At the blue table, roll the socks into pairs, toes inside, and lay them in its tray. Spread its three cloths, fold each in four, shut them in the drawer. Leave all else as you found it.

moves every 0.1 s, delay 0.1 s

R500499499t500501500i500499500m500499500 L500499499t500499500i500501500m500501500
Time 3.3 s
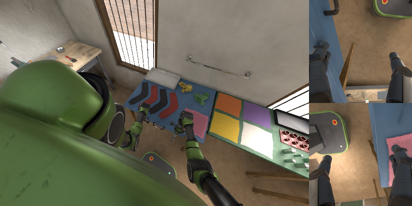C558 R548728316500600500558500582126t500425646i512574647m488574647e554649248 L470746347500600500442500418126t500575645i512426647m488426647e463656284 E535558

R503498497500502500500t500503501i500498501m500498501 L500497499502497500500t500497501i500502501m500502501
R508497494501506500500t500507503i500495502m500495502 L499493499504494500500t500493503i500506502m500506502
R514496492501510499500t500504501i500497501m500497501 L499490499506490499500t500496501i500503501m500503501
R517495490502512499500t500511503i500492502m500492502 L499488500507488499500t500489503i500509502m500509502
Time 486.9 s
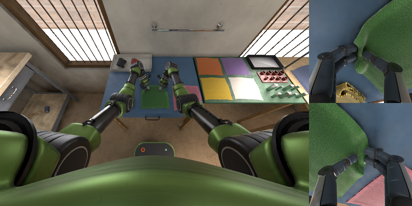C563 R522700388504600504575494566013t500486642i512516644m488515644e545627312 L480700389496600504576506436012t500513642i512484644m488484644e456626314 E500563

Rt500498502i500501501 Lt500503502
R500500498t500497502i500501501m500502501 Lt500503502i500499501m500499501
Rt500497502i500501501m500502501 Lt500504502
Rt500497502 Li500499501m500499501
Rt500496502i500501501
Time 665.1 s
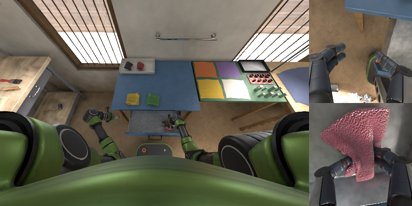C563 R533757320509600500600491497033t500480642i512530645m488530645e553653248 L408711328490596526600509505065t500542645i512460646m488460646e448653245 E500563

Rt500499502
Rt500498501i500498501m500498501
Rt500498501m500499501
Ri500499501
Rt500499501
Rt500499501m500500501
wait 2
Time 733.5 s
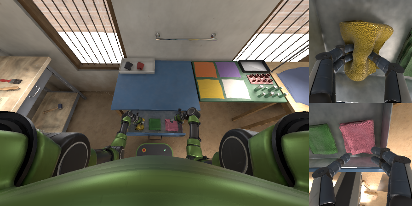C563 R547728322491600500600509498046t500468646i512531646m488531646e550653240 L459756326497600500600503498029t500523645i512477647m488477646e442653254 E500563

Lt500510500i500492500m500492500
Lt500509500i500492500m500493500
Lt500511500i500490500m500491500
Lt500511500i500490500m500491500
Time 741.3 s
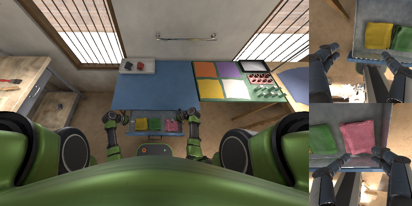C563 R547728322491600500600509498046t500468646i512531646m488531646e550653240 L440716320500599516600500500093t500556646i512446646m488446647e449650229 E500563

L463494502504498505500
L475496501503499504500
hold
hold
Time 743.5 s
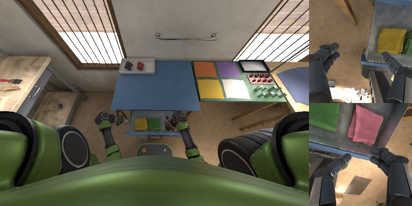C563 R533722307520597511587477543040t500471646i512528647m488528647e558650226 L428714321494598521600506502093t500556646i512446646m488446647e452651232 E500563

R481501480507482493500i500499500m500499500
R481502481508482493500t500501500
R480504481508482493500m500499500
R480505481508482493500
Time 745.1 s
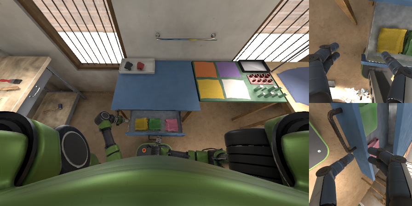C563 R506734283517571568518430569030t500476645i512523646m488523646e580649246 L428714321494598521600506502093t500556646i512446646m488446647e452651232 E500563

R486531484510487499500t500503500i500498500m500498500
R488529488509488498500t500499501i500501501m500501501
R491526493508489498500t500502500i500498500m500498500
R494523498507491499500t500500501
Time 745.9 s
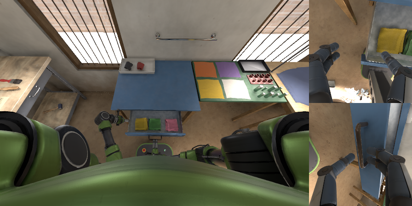C563 R507754274501557582501418557026t500479645i512521646m488521646e576656246 L435717311494598521600506504093t500556646i512446646m488446647e461654223 E500563

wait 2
R500500500
hold
R500501502t500502499i500499500m500499500
R500503504t500506498i500496499m500496499
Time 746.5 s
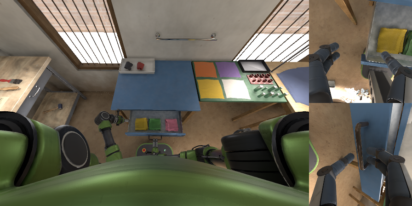C563 R500751283502557582501418557026t500478645i512521646m488521646e567652252 L428714321494598521600506502093t500556646i512446646m488446647e452651232 E500563

R500505507t500502500i500499500m500499500
R500506509t500507498i500495499m500494499
R500507509t500500501i500500501m500499500
R500507509t500505499i500496499m500496499
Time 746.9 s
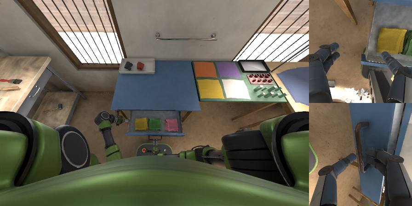C563 R500753285502557582501418557017t500483644i512518646m488517646e566652251 L428714321494598521600506502093t500556646i512446646m488446647e452651232 E500563

R500505506t500496502i500502501m500502501
hold
R501501501i500502501m500503501
Rt500498500
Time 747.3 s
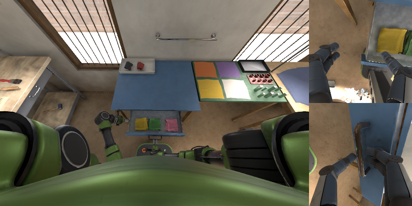C563 R507758280500557582500418557020t500481646i512519646m488518646e573656244 L435717311494598521600506504093t500556646i512446646m488446647e461654223 E500563

Rt500505500i500495500m500495500
Rm500495500
Rt500505500i500495500m500495500
Rt500505500i500495500m500495500
Rt500505500i500495500m500495500
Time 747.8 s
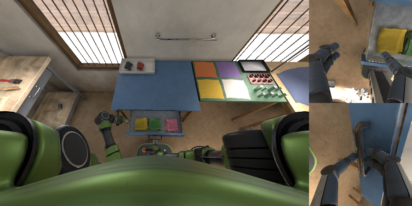C563 R500755287502557582501418557013t500485646i512515647m488514647e565653250 L428714321494598521600506502093t500556646i512446646m488446647e452651232 E500563

Rt500505500i500495500m500495500
Rt500500499i500495500m500498500
Rt500507497i500495498m500495498
Rt500518490i500487493m500486493
Rt500528484i500479489m500478489
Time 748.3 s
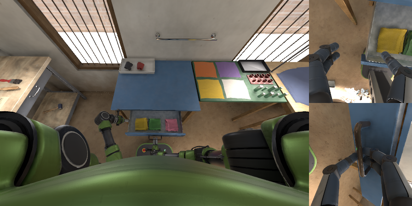C563 R500755287502557582501418557006t500487646i512510647m488511647e565653250 L428714321494598521600506502093t500556646i512446646m488446647e452651232 E500563

Rt500529482i500478488m500477488
hold
hold
Rt500524485i500486492m500486492 L500499498
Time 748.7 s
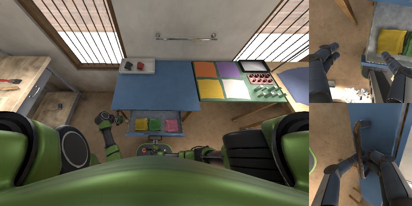C563 R508759280500558582500418558000t500493643i512502643m488502643e573656243 L435717311494598520600506504093t500556646i512446646m488446647e462654223 E500563

hold
hold
R499498499
R499500503
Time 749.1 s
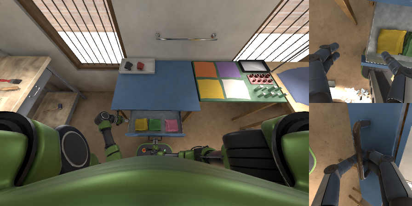C563 R508760280500557582500418557000t500493643i512502643m488502643e573656243 L435717311494598520600506504093t500556646i512446646m488446647e462654223 E500563

R499499507
R499498511t500523486i500487493m500487493
R500498516
R500498519
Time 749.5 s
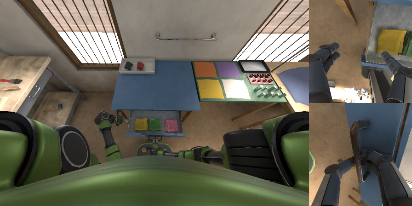C563 R500756291502557582501418557000t500496642i512500642m488500642e563653250 L428714320494598521600506502093t500556646i512446646m488446647e452651232 E500563

R500498524
R500498527m500488493
R500498531
R500498533
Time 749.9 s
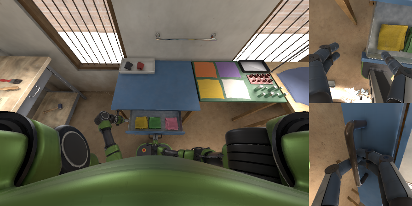C563 R501757299502557582501418557000t500496642i512499642m488499642e562653249 L428714321494598521600506502093t500556646i512446646m488446647e452651232 E500563

R500498534
R500498535
R500498536
R500498536
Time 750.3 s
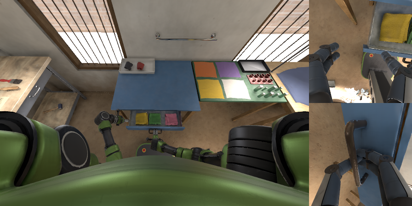C563 R508760303500557582500418557000t500496642i512499642m488499642e568657242 L435717311494598521600506504093t500556646i512446646m488446647e462654223 E500563

R500498536
R500498536
R500498536
R500498535
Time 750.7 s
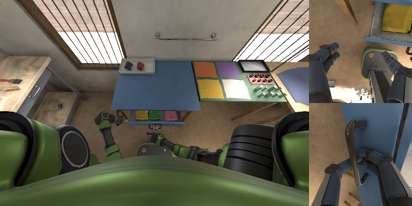C563 R508760315500557582500418557000t500496642i512499642m488499642e563657243 L435717311494598521600506504093t500556646i512446646m488446647e462654223 E500563

R499498533i500488493
R499498531
R499498530
R499498528t500522486
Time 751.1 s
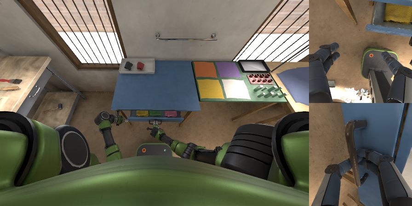C563 R508760325500557582500418557000t500496642i512499642m488499642e558657247 L435717311494598521600506504093t500556646i512446646m488446647e462654223 E500563

R499498525
R499497523
R499497520
R499497517
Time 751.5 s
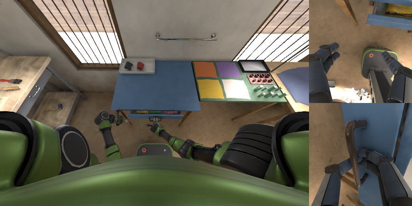C563 R508760333500557582500418557000t500496642i512499642m488499642e554656251 L435717311494598521600506504093t500556646i512446646m488446647e462654223 E500563

R499497514
R499497510
R499498507
hold
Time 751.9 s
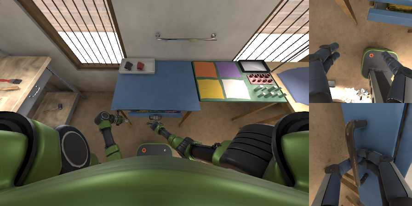C563 R508760337500557582500418557000t500496642i512499642m488499642e552656254 L435717311494598521600506504093t500556646i512446646m488446647e462654223 E500563

hold
hold
R499497505
R499497507
R499498511
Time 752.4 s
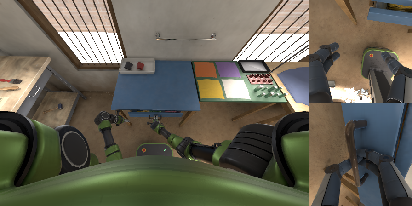C563 R508760337500557582500418557000t500496642i512499642m488499642e552656255 L435717311494598521600506504093t500556646i512446646m488446647e462654223 E500563

R499498513
R499497515
R499497515
R499497515
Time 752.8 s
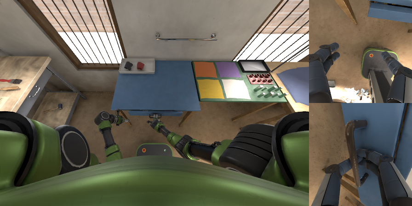C563 R508760341500557582500418557000t500496642i512499642m488499642e550655257 L435717311494598521600506504093t500556646i512446646m488446647e462654223 E500563

R499498515
R499497513
R499497512
R499497510
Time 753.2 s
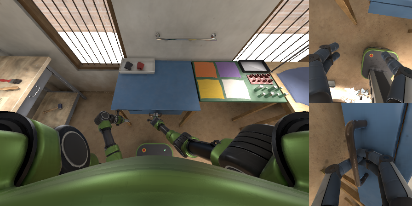C563 R508760345500557582500418557000t500496642i512499642m488499642e548654260 L435717311494598521600506504093t500556646i512446646m488446647e462654223 E500563

R499498510
R499498508
R499497507
R499497505
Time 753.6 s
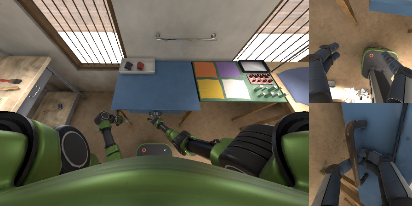C563 R508760347500557582500418557000t500496642i512499642m488499642e547654263 L435717311494598521600506504093t500556646i512446646m488446647e462654223 E500563

R499498506
hold
hold
hold
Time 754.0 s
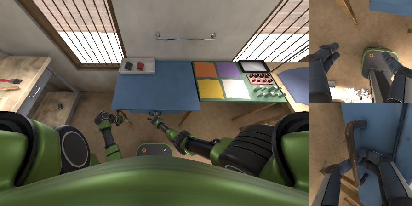C563 R509760348500557582500418557000t500496642i512499642m488499642e546654264 L435717311494598521600506504093t500556646i512446646m488446647e462654223 E500563

R499498501
R499499497t500515492i500494497m500494497
R499500494t500501500i500505502m500505502
R499500491t500491503i500513504m500513504
R500500490t500486504i500516504m500517504
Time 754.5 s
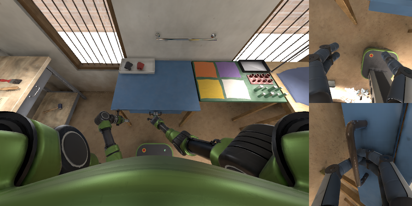C563 R508760347500557582500418557000t500496642i512501643m488501643e547654262 L435717311494598520600506504093t500556646i512446646m488446647e462654223 E500563

R500500490t500488503i500511503m500511503
R500499492t500490501i500509501m500509501
R500498493t500496500m500504500
R501498494t500495500i500506500m500506500
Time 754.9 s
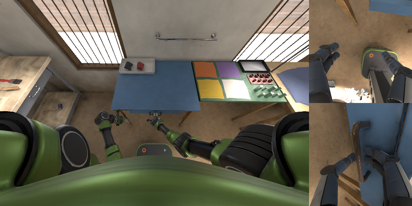C563 R508760344500557582500418557015t500482646i512515647m488515647e548655260 L435717311494598521600506504093t500556646i512446646m488446647e462654223 E500563

R501498493
R500496494t500496500i500505500m500505500
R500495493t500497500i500504500m500504500
R500494492t500497500i500504500m500504500
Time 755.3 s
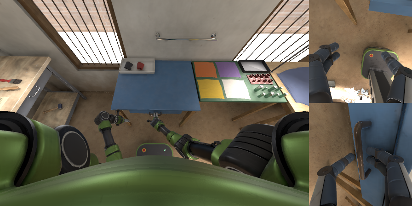C563 R508760342500558582500418558026t500478646i512521647m488521647e550655258 L435717311494598520600506504093t500556646i512446646m488446647e462654223 E500563

R501493490t500497500i500504500m500504500
R500491488
R500490484t500497500i500503500m500503500
R499487482
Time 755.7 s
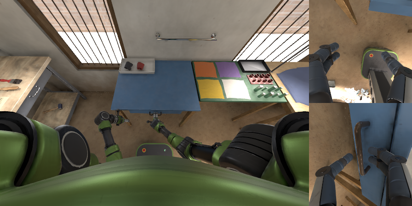C563 R508757339500558582500418558034t500474646i512525647m488525647e553656254 L435717311494598520600506504093t500556646i512446646m488446647e462654223 E500563

R500486480t500496500i500503500m500503500
R501484479500501500500i500503500m500503500
R502483478499502500500t500496500i500504500m500504500
R503482477497504500500t500496500i500505500m500505500
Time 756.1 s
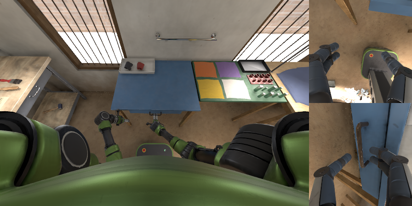C563 R508753333500558582500418558041t500470646i512528647m488528647e558657247 L435717311494598520600506504093t500556646i512446646m488446647e462654223 E500563

R505481476496505501500
R507481476495506501500t500494500i500506500m500506500
R509481477495506501500t500496500i500503500m500503500
R511481477495506500500t500493500i500507500m500507500
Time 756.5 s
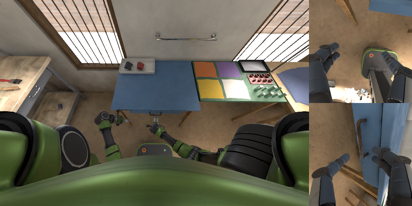C563 R510747324504561579504421561050t500466646i512533647m488533647e565657241 L435717311494598521600506504093t500556646i512446646m488446647e462654223 E500563

R514481477496506500500t500497500i500504500m500504500
R515481478496506500500t500493500i500507500m500507500
R516482480496505501500t500496500i500504500m500504500
R517483481496505501500t500493500i500507500m500507500
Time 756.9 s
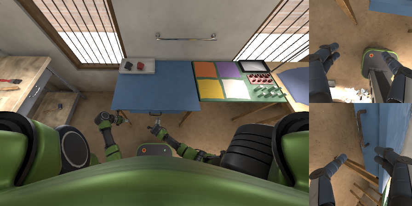C563 R514740317510566575509425565062t500460646i512539647m488539647e571656236 L435717311494598521600506504093t500556646i512446646m488446647e462654223 E500563

R517485483496505501500t500496500i500504500m500504500
R516486485497505500500t500495500i500506500m500506500
R515488487497504500500
R510492491
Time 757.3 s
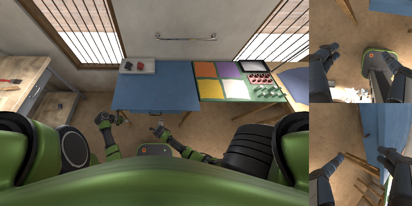C563 R513731318515569570515428568074t500454646i512545647m488545647e568651237 L428714320494598521600506502093t500556646i512446646m488446647e452651232 E500563

R505496496
Rt500499500
hold
hold
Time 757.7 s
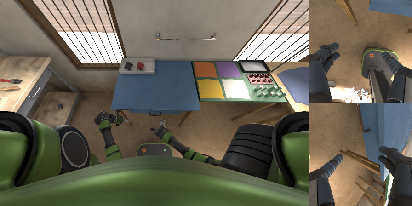C563 R515729316516571569516429569079t500452646i512548647m488548647e570650235 L428714321494598521600506502093t500556646i512446646m488446647e452651232 E500563

hold
hold
hold
hold
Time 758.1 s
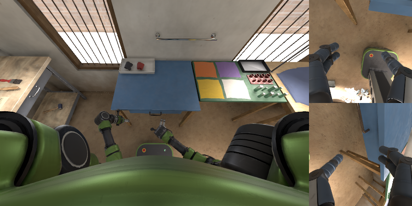C563 R515729316516571569516429569079t500452646i512548647m488548647e570650235 L428714320494598521600506502093t500556646i512446646m488446647e452651232 E500563

hold
hold
hold
hold
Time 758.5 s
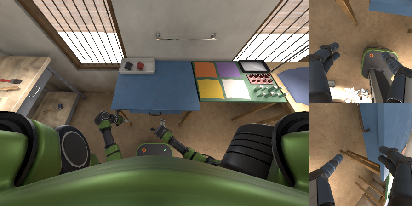C563 R515729316516571569516429569079t500452646i512548647m488548647e570650235 L428714320494598521600506502093t500556646i512446646m488446647e452651232 E500563

done
